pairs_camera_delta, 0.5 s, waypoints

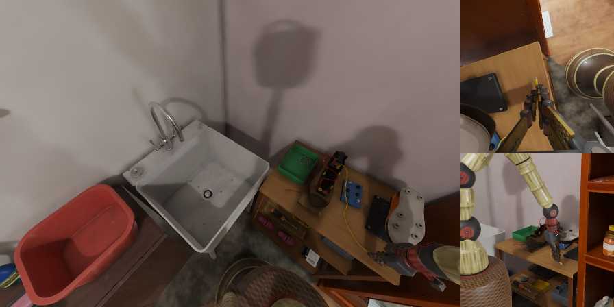R 595 420 673, 13 50 86, -77 60 -23, 1. Base. Head 39 54. Camera 842, 0 -59 -81

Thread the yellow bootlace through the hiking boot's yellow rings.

position x=-31 y=-106 z=-15 rotation rx=-3.6 ry=+12.2 rz=+31.4 grip=-1 | base forward=+0 left=+0 turn_left=+0.0 | head pan=-0.1 tilt=+0.0
